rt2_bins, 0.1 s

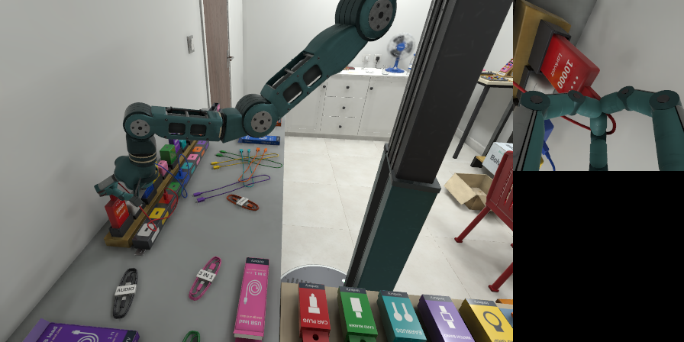R 632 334 159, 74 14 -66, 64 13 75, 1, tips 0 -5 133, 9 5 136, -9 5 136. Base. Camera 107 762 580, 24 -81 -53, -96 -30 1

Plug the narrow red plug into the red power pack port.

0 128 128 128 128 128 128 255 128 120 132 137 134 134 119 134 134 128 128 128
